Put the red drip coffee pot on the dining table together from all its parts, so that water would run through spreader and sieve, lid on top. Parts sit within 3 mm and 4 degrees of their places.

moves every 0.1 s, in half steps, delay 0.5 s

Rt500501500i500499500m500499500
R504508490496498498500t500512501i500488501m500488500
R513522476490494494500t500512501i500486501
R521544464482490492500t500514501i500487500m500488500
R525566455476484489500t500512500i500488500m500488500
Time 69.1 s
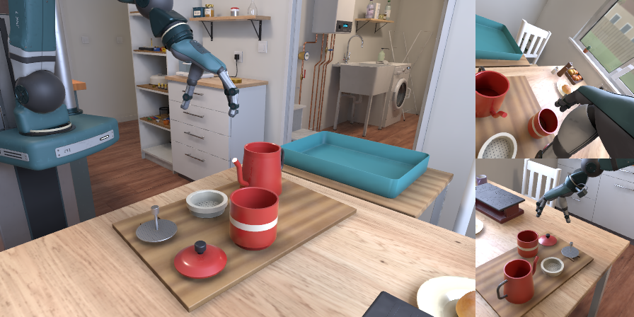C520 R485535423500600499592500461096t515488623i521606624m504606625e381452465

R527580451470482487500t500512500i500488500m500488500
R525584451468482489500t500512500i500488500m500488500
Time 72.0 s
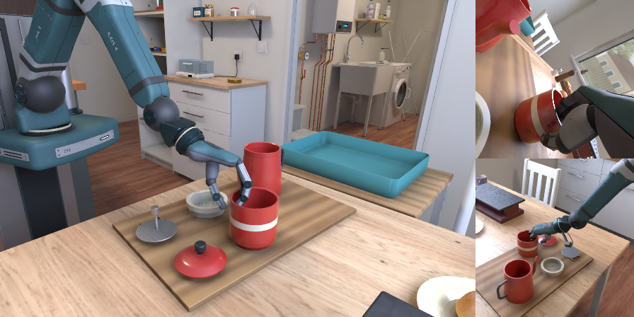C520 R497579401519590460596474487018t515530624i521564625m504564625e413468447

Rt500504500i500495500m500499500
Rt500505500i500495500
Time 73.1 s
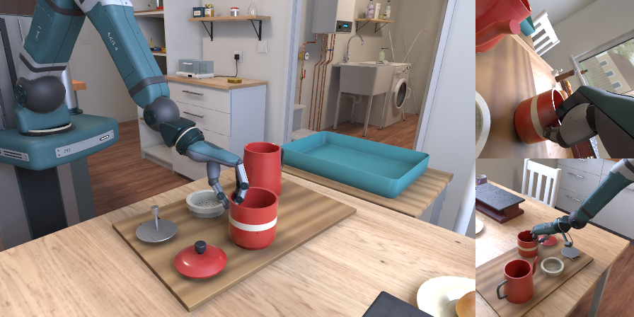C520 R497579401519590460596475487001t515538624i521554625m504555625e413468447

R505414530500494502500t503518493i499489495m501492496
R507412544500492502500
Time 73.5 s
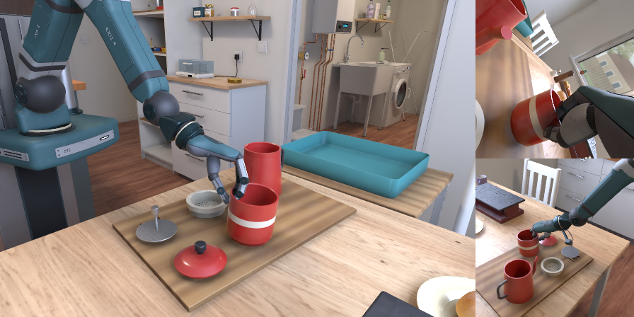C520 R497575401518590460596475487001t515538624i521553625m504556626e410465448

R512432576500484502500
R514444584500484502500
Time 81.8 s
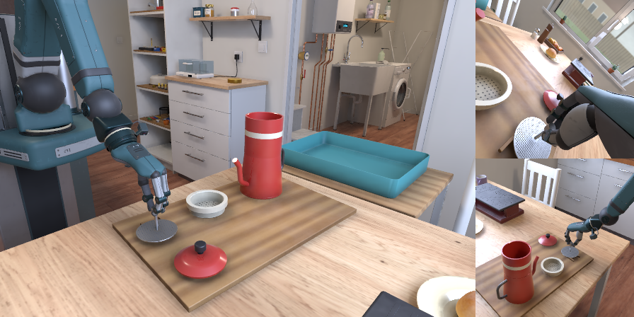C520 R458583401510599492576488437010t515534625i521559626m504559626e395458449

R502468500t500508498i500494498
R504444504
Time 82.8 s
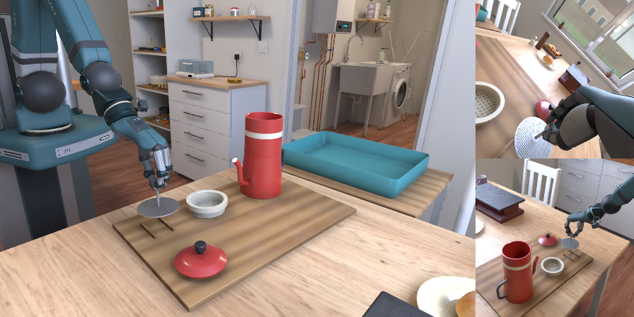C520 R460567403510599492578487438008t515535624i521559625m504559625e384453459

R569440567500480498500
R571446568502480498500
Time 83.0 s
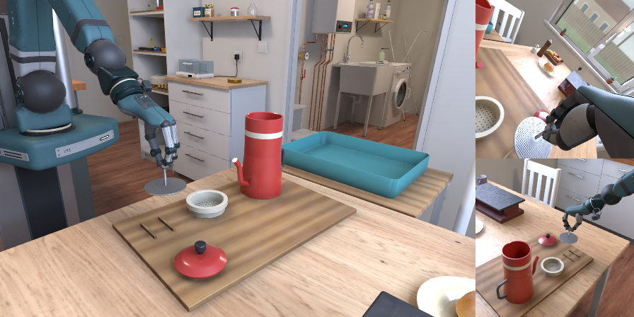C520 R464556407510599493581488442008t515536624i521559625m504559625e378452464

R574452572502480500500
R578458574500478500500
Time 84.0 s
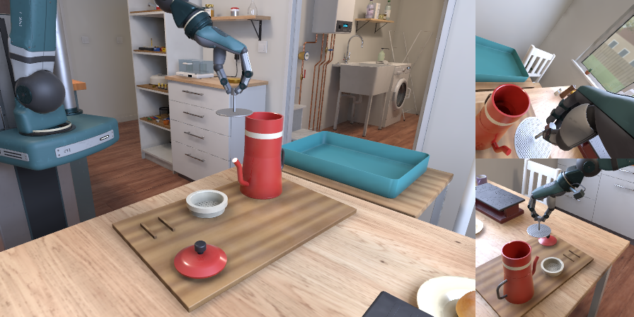C520 R502525442511599497597488477008t515536624i521559625m505558625e386453467

hold
hold
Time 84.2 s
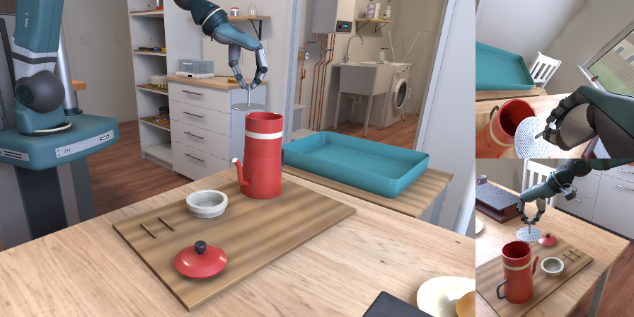C520 R508525449511599498598489482008t515536624i521559625m505558625e390454467

hold
R498512502
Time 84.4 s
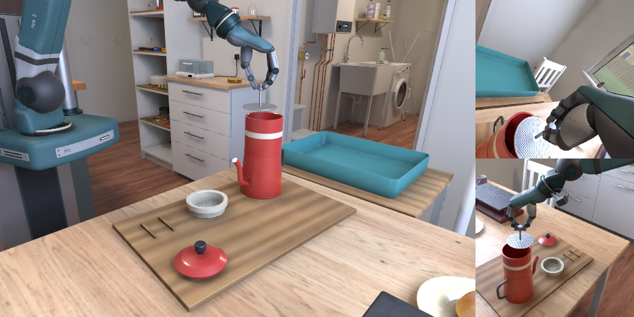C520 R515526455511599498598489487008t515536624i521559625m505558625e395455467

R496522502
R498524500
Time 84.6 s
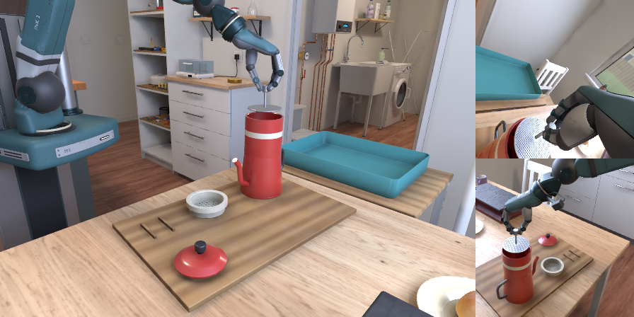C520 R517528457512599498599488489008t515536624i521559625m505558625e397456468

R498524500
R500528500
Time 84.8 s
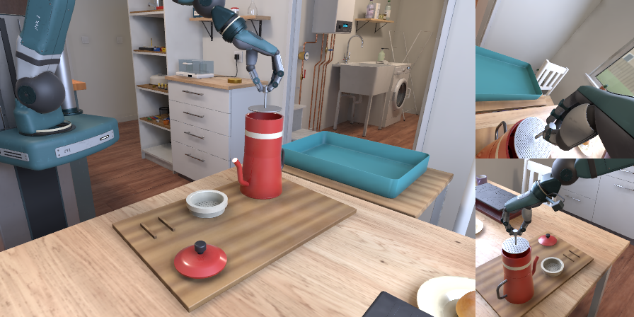C520 R517528457512599499599488488008t515536624i521559625m505558625e397456468

R500536500
R500546500
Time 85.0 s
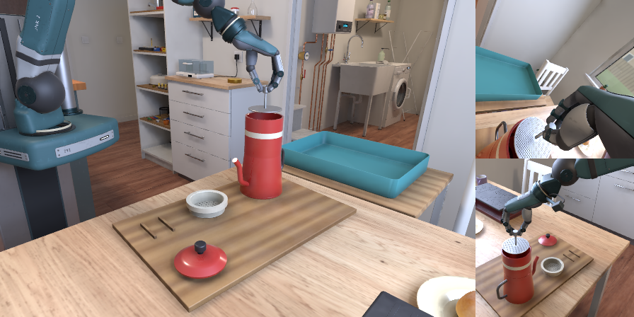C520 R517529458512599499599488488008t515536624i521559625m505558625e397456468

R500554500
R500556500
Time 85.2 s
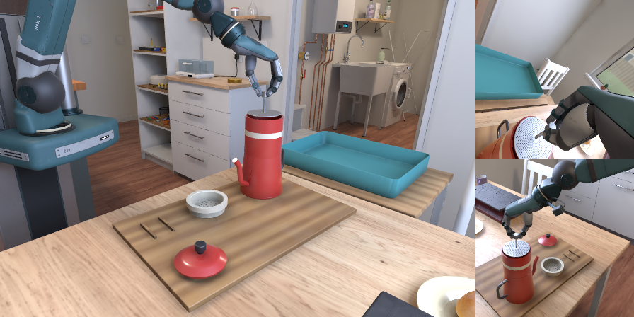C520 R517532458512599499599488488008t515536624i521559625m505558625e398456468

R498554500
R498540500
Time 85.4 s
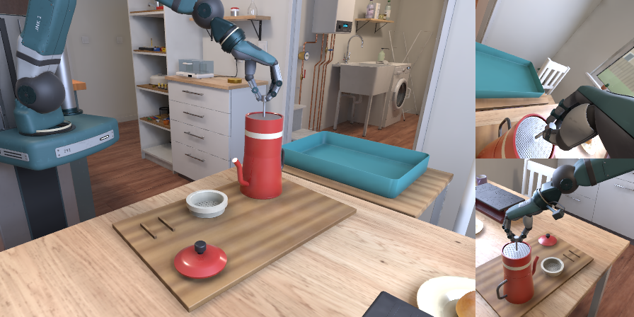C520 R517535458512599499599488488008t515536624i521559625m505558625e399457468

R500528500
R500514500
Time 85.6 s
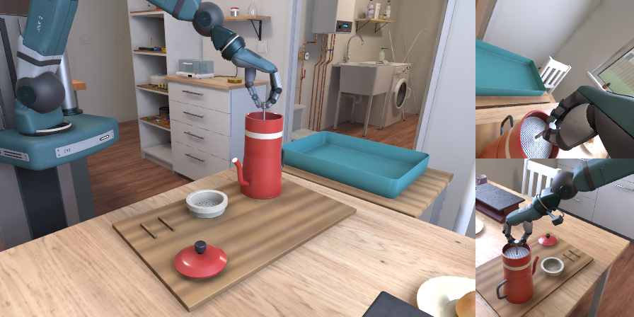C520 R517539458512599499599488488008t515536624i521559625m505558625e400457467

hold
hold
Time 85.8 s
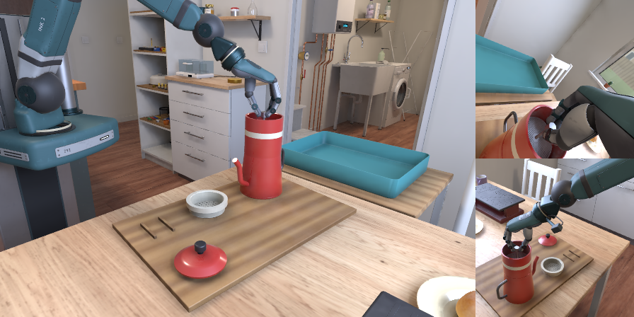C520 R517546458512599499599488488008t515536624i521559625m505558625e403458467

Rt501509497i500494498m500497499
Rt500503499i500498499m500499499
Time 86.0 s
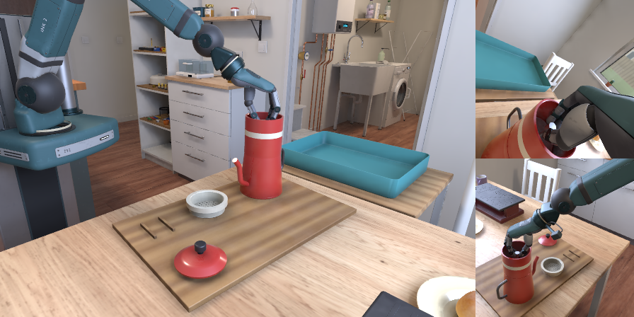C520 R517550458512599499599488488008t515536624i521559625m505558625e405459467

Rt500499500i500501500m500501500
Rt500498500i500503500m500503500
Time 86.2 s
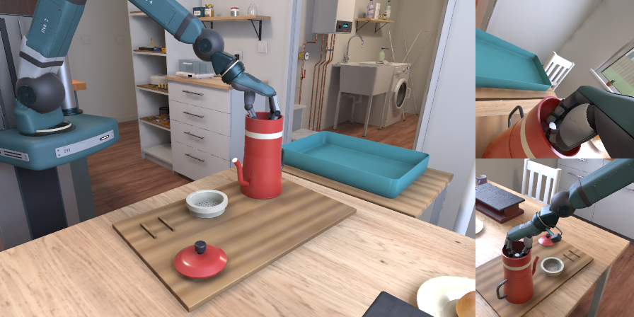C520 R517552458512599499599488488008t515536624i521559625m505558625e406460467

Rm500502500
hold
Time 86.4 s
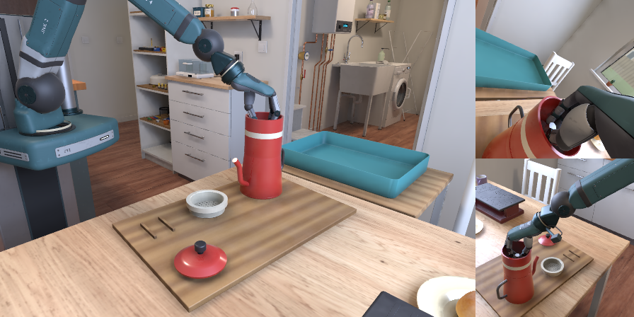C520 R517552458512599499599488488008t515536624i521559625m505558625e405460467

R500496500i499500500
R500478500i500499500
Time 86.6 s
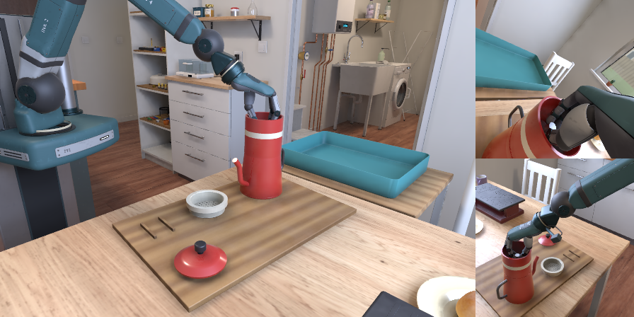C520 R517552458512599499599488488009t515535624i521559625m504559625e405460467

R500454498i500499500
R494436496t500499500
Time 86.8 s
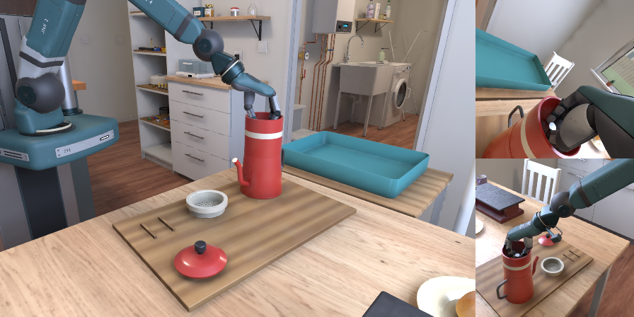C520 R517552458512599499599488488011t515534624i521561625m504560625e405460467

R486432492t500493500i500506500m500506500
R461450477494500500500t500491500i500508500m500508500
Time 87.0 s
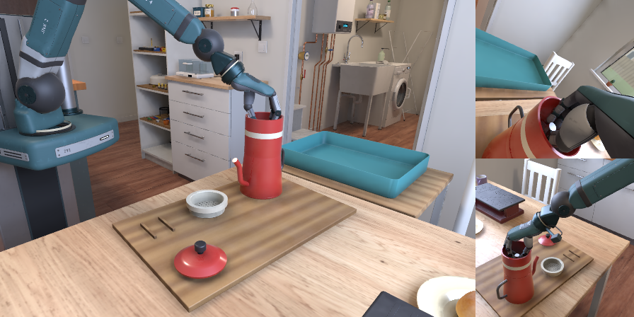C520 R517552458512599499599488488013t515533624i521562625m504561625e405460467

R437478461490498498500
R421512452486496498500
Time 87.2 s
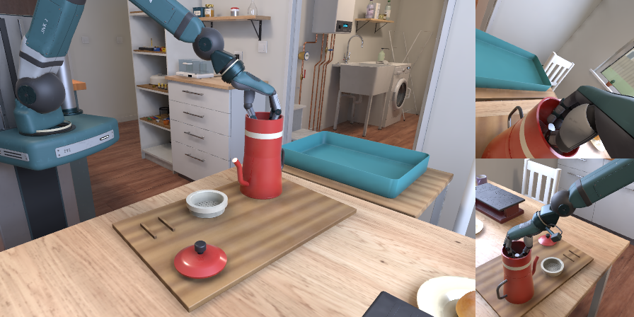C520 R517550458512599499599488488013t515533624i521562625m504561625e405459467

R417540450482496500500
R421560450482496500500
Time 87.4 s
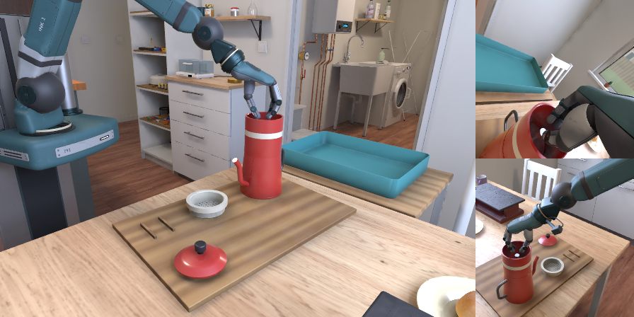C520 R516542457512599498599488488013t515533624i521561625m504561625e399457467

R427568454482496500500
R433578457482494502500
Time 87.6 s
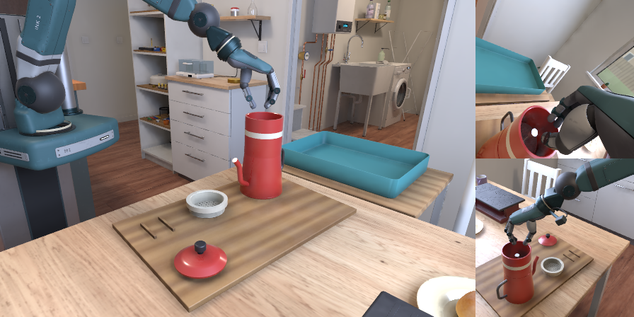C520 R513538455512599497599487489023t515528624i521566625m504566625e396456467

R437582459482494502500
R439588461480494502500
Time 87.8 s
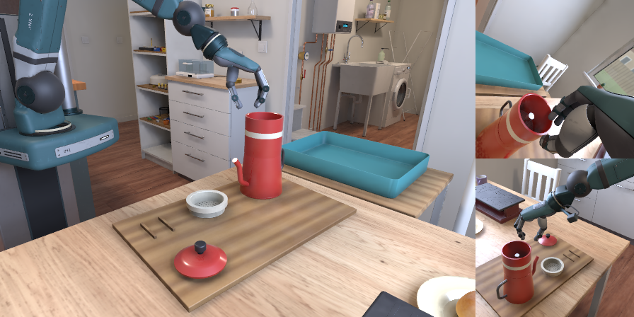C520 R504538450514599492598486490029t515525624i521569625m504569625e389454467

R443588463482494502500
R447590467482496502500
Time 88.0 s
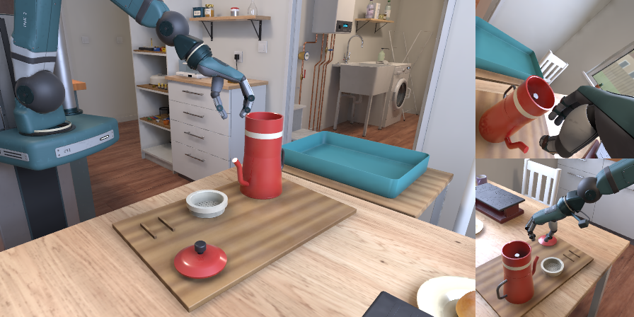C520 R494547444514598484599485494029t515524624i521569625m504569625e384452467

R453586471484496502500
R465568477490498502500
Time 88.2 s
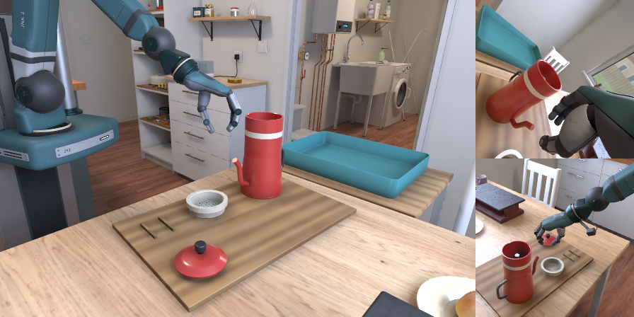C520 R488553440514597479599485496030t515524624i521569625m504569625e384452467

R476546483494500500500
R486524490
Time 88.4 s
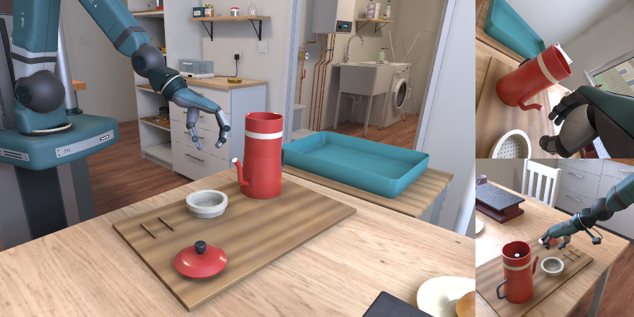C520 R482562436514595473599485500030t515524624i521569625m504569625e386453465

hold
hold
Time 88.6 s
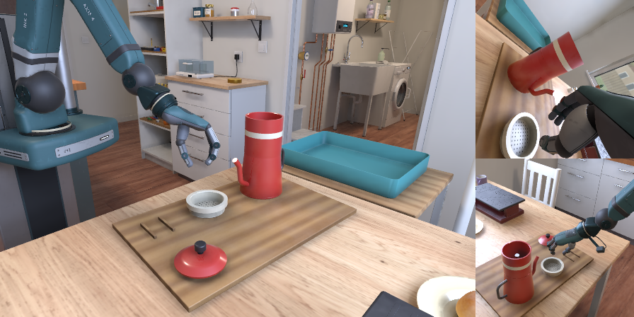C520 R476572432514593467599486502030t515524624i521569625m504569625e391454463

hold
hold
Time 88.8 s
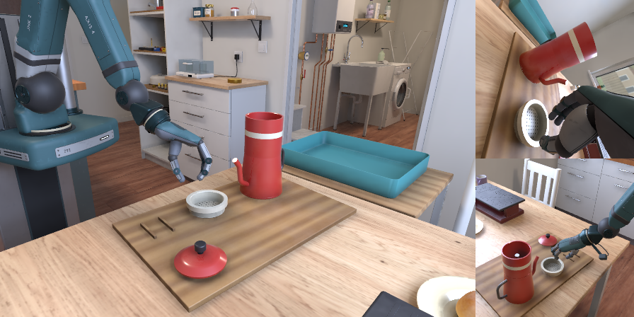C520 R472580430514592463599487504030t515524624i521569625m504569625e397457460

R502514500
R502528500500500500500
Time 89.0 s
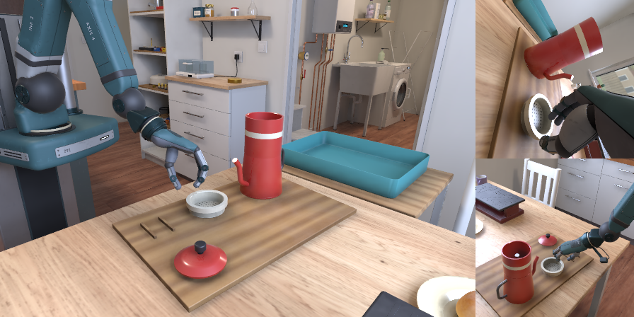C520 R471583429514591462599486504030t515524624i521569625m504569625e399458459

R500534500
R498532500
R498530500
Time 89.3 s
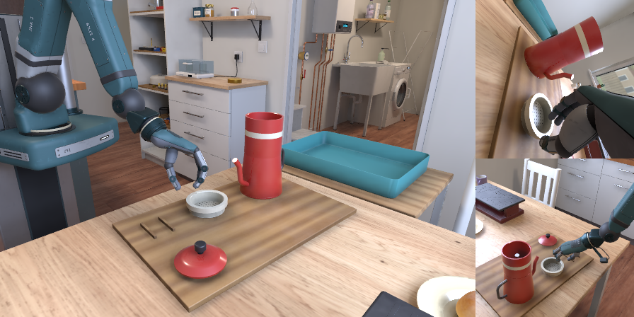C520 R471583429514591462599486504030t515524624i521569625m504569625e399458459

R500526500
R500514500
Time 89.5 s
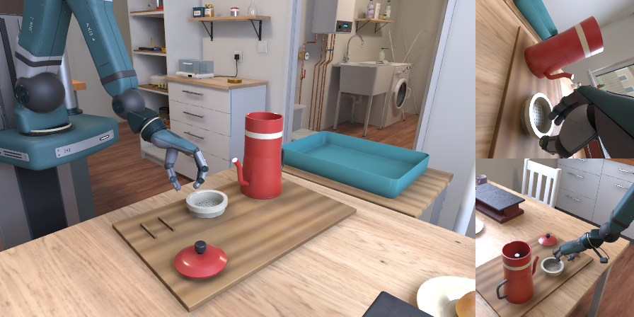C520 R471584429514591462599486504030t515524624i521569625m504569625e400458458

R500504500
hold
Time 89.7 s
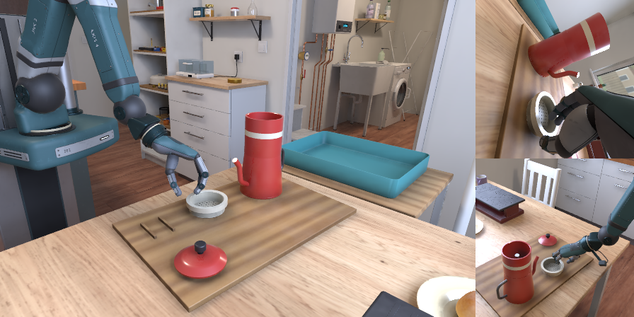C520 R471588429514591462599486504030t515524624i521569625m504569625e406461456

Rt500504500i500496500m500496500
hold
